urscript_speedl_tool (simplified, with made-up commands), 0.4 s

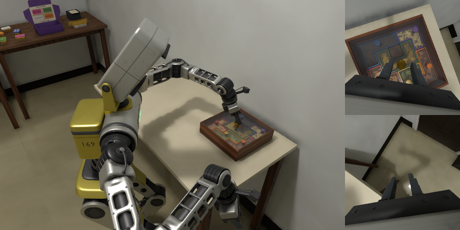R 204 769 457, 41 91 -6, -16 0 -99, 33. L 316 806 1010, 42 91 1, 3 0 -100, 44. Base. Camera 917, 0 61 79, 100 1 0

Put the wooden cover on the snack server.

right: speedl(in_tool([0.000, 0.000, 0.000, 0.00, 0.00, 0.00]), a=5)
right: rq_move(179)
left: speedl(in_tool([-0.004, 0.000, -0.195, 0.00, 0.00, 0.00]), a=5)
left: rq_move(62)
set_base([0.000, 0.000, 0.000])
